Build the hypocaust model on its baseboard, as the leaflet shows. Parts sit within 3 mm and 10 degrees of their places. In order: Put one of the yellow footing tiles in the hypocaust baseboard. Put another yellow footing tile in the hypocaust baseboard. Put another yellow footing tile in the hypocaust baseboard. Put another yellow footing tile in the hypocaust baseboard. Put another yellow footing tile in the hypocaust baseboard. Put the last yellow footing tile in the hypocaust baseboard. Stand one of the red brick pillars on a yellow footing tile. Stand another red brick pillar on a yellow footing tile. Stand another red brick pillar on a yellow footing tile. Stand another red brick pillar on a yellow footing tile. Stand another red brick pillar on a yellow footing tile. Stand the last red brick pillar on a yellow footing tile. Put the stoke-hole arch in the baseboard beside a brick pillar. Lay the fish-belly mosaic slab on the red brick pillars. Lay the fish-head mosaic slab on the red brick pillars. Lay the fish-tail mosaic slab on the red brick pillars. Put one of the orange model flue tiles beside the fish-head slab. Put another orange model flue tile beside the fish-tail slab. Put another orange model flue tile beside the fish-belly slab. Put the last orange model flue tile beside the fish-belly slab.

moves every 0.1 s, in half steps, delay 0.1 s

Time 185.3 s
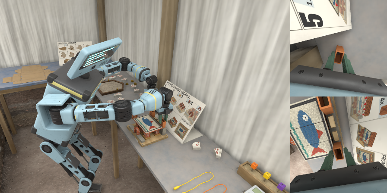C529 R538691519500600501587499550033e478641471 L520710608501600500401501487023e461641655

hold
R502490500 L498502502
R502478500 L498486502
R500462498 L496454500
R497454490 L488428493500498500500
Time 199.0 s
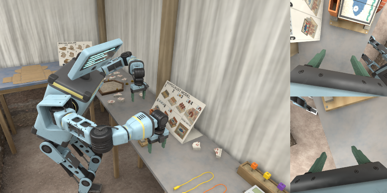C529 R526695458500600500587500550080e461644417 L495681571500600500414500449080e468624643

hold
hold
hold
hold
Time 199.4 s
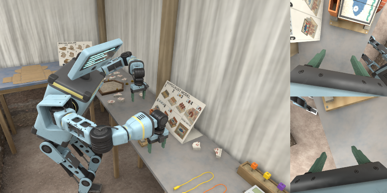C529 R526695458500600500587500550080e460644417 L495681570500600500414500449080e468624643

hold
hold
hold
hold
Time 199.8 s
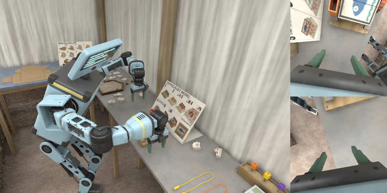C529 R526695458500600500587500550080e460644417 L495681570500600500414500449080e468624643

done
